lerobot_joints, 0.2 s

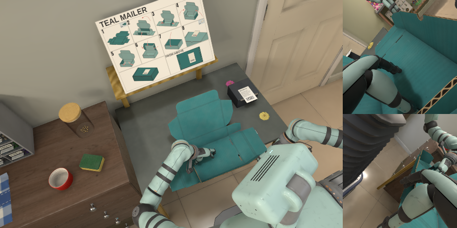R joints 13 71 -17 130 114 -73 -29, 327 -223 796, 0 5 -100, 1 100 5, 81, tips 13 -11 103, 18 90 104, 4 90 105. L joints 48 37 -41 105 96 -83 -9, 445 43 773, 0 -2 -100, -2 100 -2, 80, tips 12 7 104, 17 -81 107, 3 -90 105. Torso joints 178. Base. Camera 41 224 1876, 54 -10 -84, -35 -93 -12
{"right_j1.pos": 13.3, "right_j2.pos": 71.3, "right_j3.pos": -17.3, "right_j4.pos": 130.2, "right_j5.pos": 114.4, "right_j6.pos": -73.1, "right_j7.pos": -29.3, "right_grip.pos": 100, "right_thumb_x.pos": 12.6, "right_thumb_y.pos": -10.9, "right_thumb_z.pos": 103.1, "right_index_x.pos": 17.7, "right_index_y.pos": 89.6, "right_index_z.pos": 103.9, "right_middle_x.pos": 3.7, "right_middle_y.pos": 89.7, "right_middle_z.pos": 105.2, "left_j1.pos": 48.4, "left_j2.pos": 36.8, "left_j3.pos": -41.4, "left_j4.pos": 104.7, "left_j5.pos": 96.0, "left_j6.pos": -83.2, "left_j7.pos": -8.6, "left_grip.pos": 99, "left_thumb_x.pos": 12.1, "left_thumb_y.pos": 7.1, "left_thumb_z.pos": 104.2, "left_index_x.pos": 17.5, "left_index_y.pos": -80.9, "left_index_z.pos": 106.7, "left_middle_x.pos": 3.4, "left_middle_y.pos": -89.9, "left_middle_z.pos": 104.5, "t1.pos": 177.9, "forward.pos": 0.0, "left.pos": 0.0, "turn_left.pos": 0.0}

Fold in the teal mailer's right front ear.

{"right_j1.pos": 22.9, "right_j2.pos": 68.7, "right_j3.pos": -21.9, "right_j4.pos": 124.5, "right_j5.pos": 116.3, "right_j6.pos": -76.3, "right_j7.pos": -27.1, "right_grip.pos": 100, "right_thumb_x.pos": 12.7, "right_thumb_y.pos": -11.0, "right_thumb_z.pos": 103.4, "right_index_x.pos": 17.6, "right_index_y.pos": 89.6, "right_index_z.pos": 104.6, "right_middle_x.pos": 3.3, "right_middle_y.pos": 88.8, "right_middle_z.pos": 105.4, "left_j1.pos": 48.0, "left_j2.pos": 36.5, "left_j3.pos": -41.7, "left_j4.pos": 103.8, "left_j5.pos": 95.7, "left_j6.pos": -83.1, "left_j7.pos": -9.4, "left_grip.pos": 82, "left_thumb_x.pos": 13.1, "left_thumb_y.pos": 4.1, "left_thumb_z.pos": 105.3, "left_index_x.pos": 17.5, "left_index_y.pos": -85.0, "left_index_z.pos": 105.7, "left_middle_x.pos": 3.5, "left_middle_y.pos": -87.1, "left_middle_z.pos": 105.7, "t1.pos": 177.2, "forward.pos": -0.1, "left.pos": 0.2, "turn_left.pos": 0.0}
